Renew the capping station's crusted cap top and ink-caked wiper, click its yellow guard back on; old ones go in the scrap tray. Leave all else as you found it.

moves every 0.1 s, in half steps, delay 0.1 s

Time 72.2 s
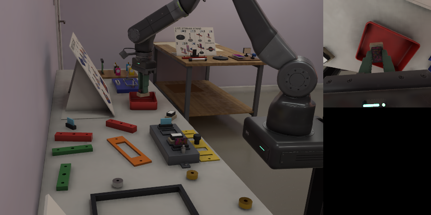C520 R486599579500600500444500583021e546481540

hold
hold
hold
R501498496
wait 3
R503514499
R503530499
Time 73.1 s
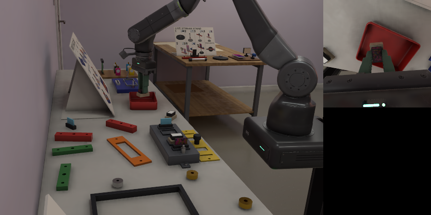C520 R486599578500600500444500583021e546481540

R503540499
R503538499
R503530497
R503520497499500502515
R501508498
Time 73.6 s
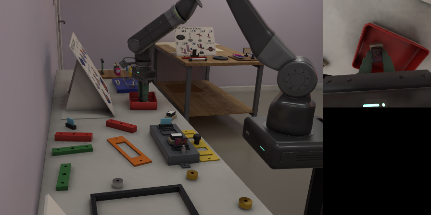C520 R486609578500600500444500583021e542486541

hold
hold
hold
hold
R503482499
R503464497
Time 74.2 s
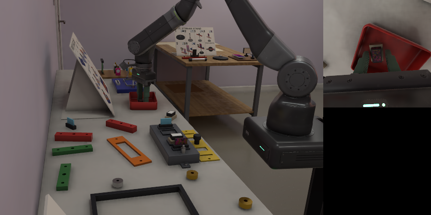C520 R486610578499600500444500583036e541486542

R506450494500498500500
R514444486500494500500
R534446465500484500500
R553456442500474500503
R564474429500468500500
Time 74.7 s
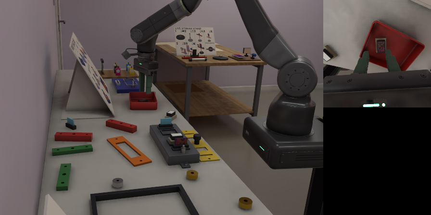C520 R489598575500600500439500579036e549478538

R567490426500466500500
R567498426500466500500
R564502427500468500503
R560518432500470500500
R553534442501474498500
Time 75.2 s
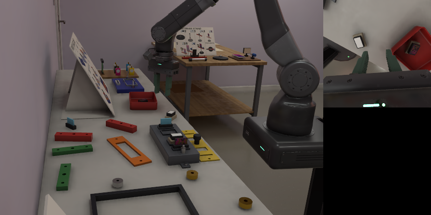C520 R507595555499600500417499556039e563468527

R532540465501484498500
R514536484498494499500
R506522496
hold
hold
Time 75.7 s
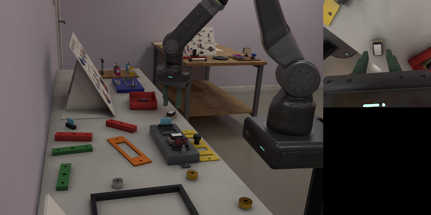C520 R514604547500600500411500545039e561469524

hold
R500516500
R498532499502498501500
R498534499
R501526498
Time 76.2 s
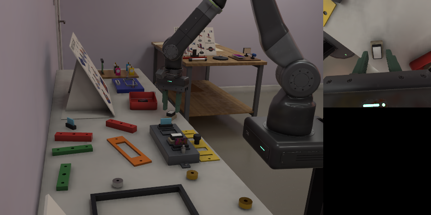C520 R514609547500600500410500544039e558470524

R503514499
hold
hold
R502498501500500500461
hold
hold
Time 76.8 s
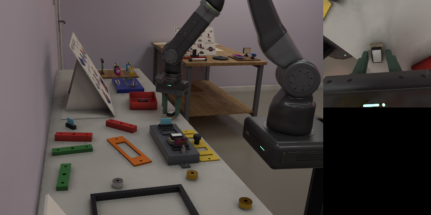C520 R514611547500600500410500544037e555472524

hold
hold
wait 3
R503480499
R502458494500502500500
R502436484500508500500
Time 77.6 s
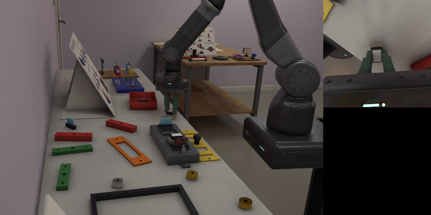C520 R514608547500600500410500544021e556472524

R501426468500514500500
R499434449500524500500
R499450432500530500500
R499468425500534500500
R499480425498534499500
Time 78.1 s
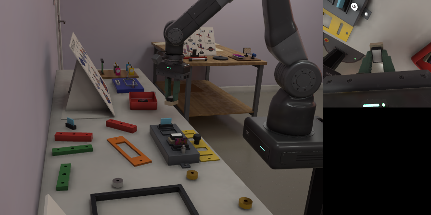C520 R513592534500600501421499562021e571464517

R497490427497534501500
R497496427497534501500
R499500425498534499500
R499500425500534500500
R497502425500534500500
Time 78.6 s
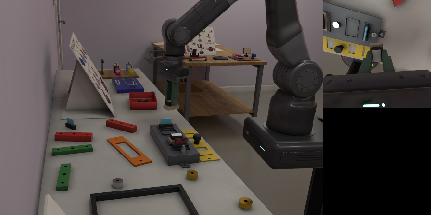C520 R513591513500600500446500584021e574463509

R497504427498534499500
R498520434498532499500
R499536442499526502500
R500542464499516502500
R501538485498508499500
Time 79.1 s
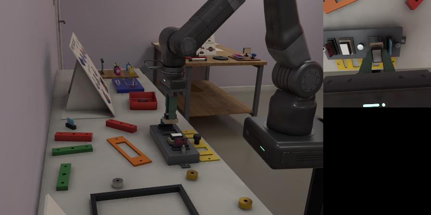C520 R512595496500600501470499595021e571465501

R501524498
hold
hold
hold
hold
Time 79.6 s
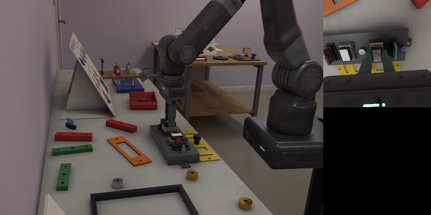C520 R512601494500600500473500596021e566467498

hold
hold
hold
R501500503
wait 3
R503500499
R503502499
R502508501
R502510501
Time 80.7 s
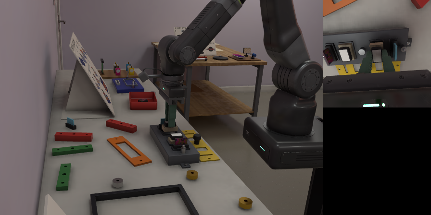C520 R512601494500600500473500596021e566468498

R500510500
R502508501
R502506501
hold
hold
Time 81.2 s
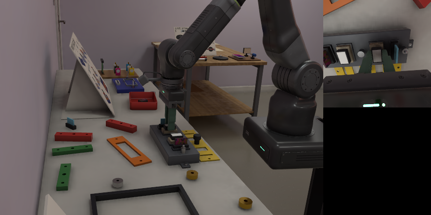C520 R512604494500600500473500596021e564469497

R502498501500500500513
hold
hold
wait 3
R502496501
R502484501
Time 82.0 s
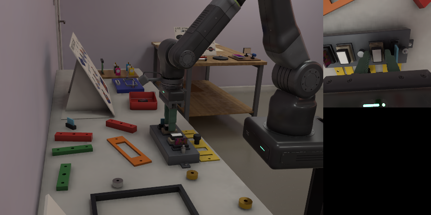C520 R512604494500600500473500596034e564469497

R503468499
R507460487
R511460468499500502481
R517476440
R523492417
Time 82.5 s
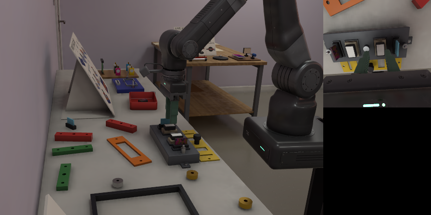C520 R512597492500600500473500596034e571465498

R524500409
R524500415
R519500435500502500500
R514500456
R508500477
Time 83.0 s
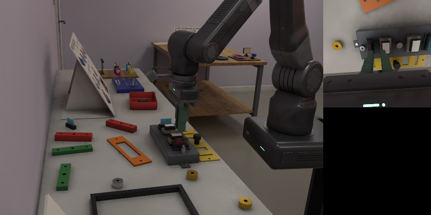C520 R518595469499600501474499596015e575466489

hold
hold
hold
hold
R499516502
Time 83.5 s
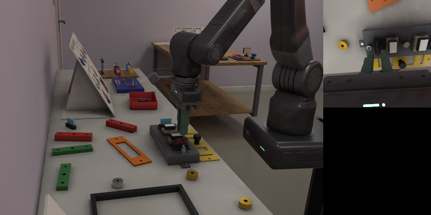C520 R519595466499600500474500597015e576466488

R499532502499500497500
R499536502
R500530500
R502516501
hold
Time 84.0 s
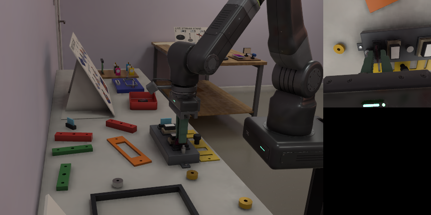C520 R519602466501600500474500597015e570469485

hold
R502498501499500502485
hold
hold
R501500503
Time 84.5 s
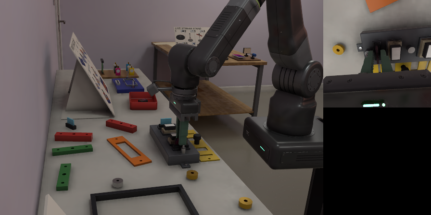C520 R519603466500600500474500597015e570469484

hold
hold
hold
hold
R502482501
R501462504
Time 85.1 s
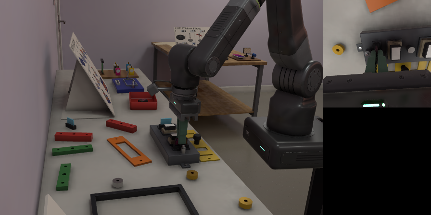C520 R519603466500600500474500597002e570469484

R496446522
R491442543
R483458570
R476478591
R472492601
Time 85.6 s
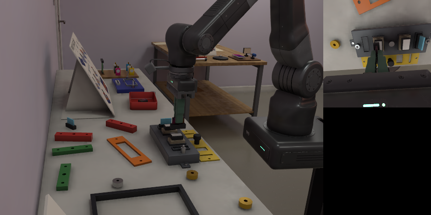C520 R516590478500600499474501597002e577464494

R474498603503502499500
R474500603
R474500603
R474500603
R474500603
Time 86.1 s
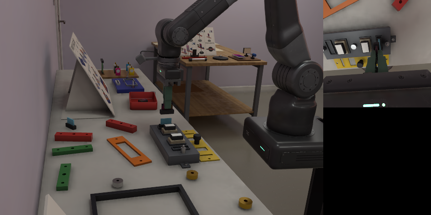C520 R508590506501600499475501597002e572464505

R474500603502502501500
R472500601
R472500601
R474500601
R474500601
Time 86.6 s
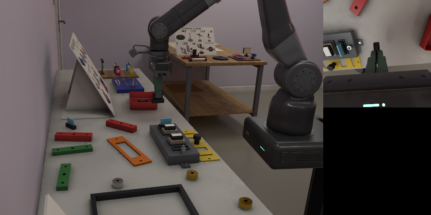C520 R500590534501600500476501597002e565466516

R474500601502502501500
R472500601
R472500601
R474498601
R475498599499502502500
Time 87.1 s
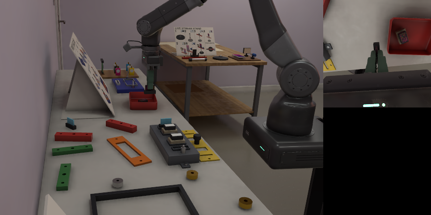C520 R492590562500600500477500597002e557472528

R475498599
R476502598
R478514590
R481528578
R489536549502502501500
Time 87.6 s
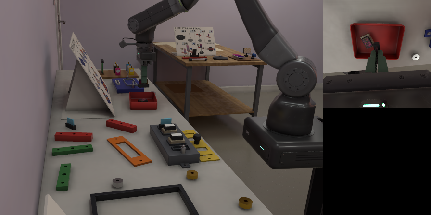C520 R485593588500600499477501597002e549480543

R497536520
R501522503502500501500
hold
hold
hold
hold
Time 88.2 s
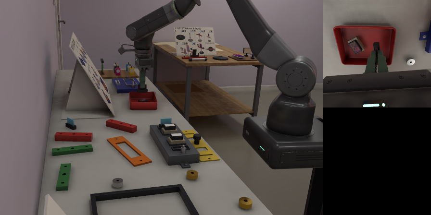C520 R484599593500600500478500598002e544486548

hold
R501496496
hold
R501498496
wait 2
R503514499
R503530499
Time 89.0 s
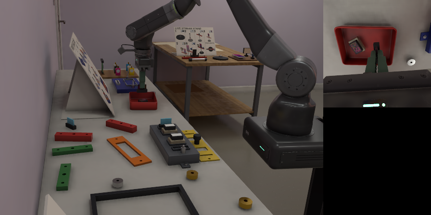C520 R484599593500600500478500598002e544486547

R503538499
R501536498
R503530499
R503520499500500500517
R503508499
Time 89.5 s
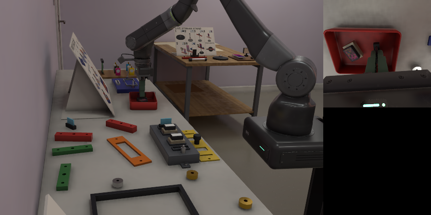C520 R484609593500600500478500598002e540490549

hold
hold
hold
hold
R503480499
R501460496
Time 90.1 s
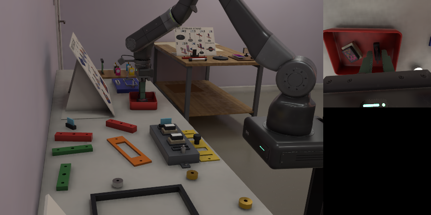C520 R484609593500600500478501598019e540491549

R498442487502502501500
R494438470500508500504
R486450440500516500500
R477468411500524500500
R472484394500528500500
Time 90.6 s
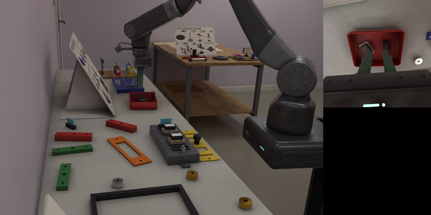C520 R481596583500600500487500599023e545484543

R470492394500528500500
R469498396500530500500
R466500394500530500500
R461498397499530502500
R455498399497530501500
